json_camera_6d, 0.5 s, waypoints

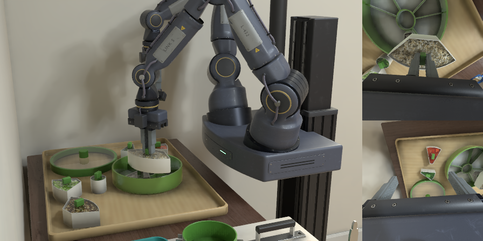R -100 -132 1609, 0 96 28, 33 26 -91, 110. L -96 84 1333, 1 96 27, 85 13 -51, 12. Base. Camera 595, -1 -96 -28
{"right": {"position": [-0.100, -0.132, 1.609], "rotation": [0.944, -0.096, 0.317, 0.331, 0.261, -0.907], "gripper": 0.110}, "left": {"position": [-0.096, 0.084, 1.333], "rotation": [0.525, -0.236, 0.818, 0.851, 0.129, -0.509], "gripper": 0.012}, "base": [0.000, 0.000, 0.000]}

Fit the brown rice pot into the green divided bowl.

{"right": {"position": [-0.099, -0.132, 1.610], "rotation": [0.944, -0.100, 0.316, 0.331, 0.258, -0.908], "gripper": 0.110}, "left": {"position": [-0.167, 0.065, 1.400], "rotation": [0.989, -0.050, 0.136, 0.145, 0.270, -0.952], "gripper": 0.007}, "base": [-0.001, 0.000, 0.000]}
